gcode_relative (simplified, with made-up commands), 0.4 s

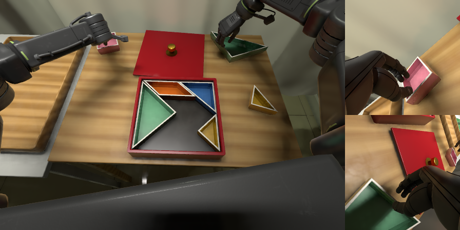R 640 -312 952, 25 -21 -95, -15 96 -25, 16, tips 13 25 104, 19 54 105, 5 53 105, -9 33 56, -18 33 50. L 718 165 961, 30 22 -93, -95 -4 -31, 16, tips 13 -25 104, 20 -53 106, 6 -54 105, -8 -34 56, -18 -33 50. Base. Head -9 62. Camera 119 -11 1390, 46 -7 -88, -16 -99 0

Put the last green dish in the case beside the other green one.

T1 G91 G1 X0.3 Y-0.2 Z-0.3 A0.0 B0.0 C0.0 S16.0
T2 G91 G1 X1.4 Y0.8 Z-5.2 A0.2 B-0.2 C0.6 S15.8
